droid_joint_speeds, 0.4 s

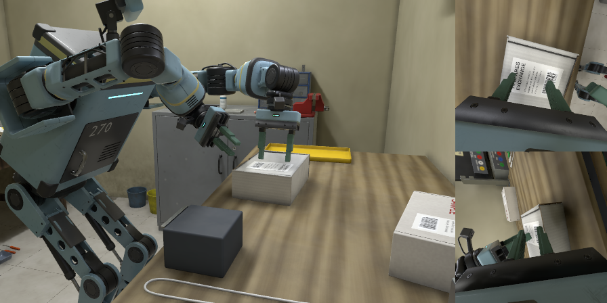R joints 144 0 -117 109 -124 102 33, 543 -37 123, 80 -39 -45, -49 0 -87, 24. L joints 127 -2 -88 39 102 -85 -50, 658 -24 105, -1 -25 -97, -100 2 0, 62. Torso joints 312. Base. Camera 888 -962 353, -35 91 -24, 93 36 0

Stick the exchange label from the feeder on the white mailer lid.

[0.00, 0.00, 0.00, 0.02, 0.00, 0.00, 0.01, 0.78, 0.03, 0.06, -0.06, 0.14, 0.06, 0.03, 0.07, 0.44, 0.002, 0.000, 0.000, 0.000]
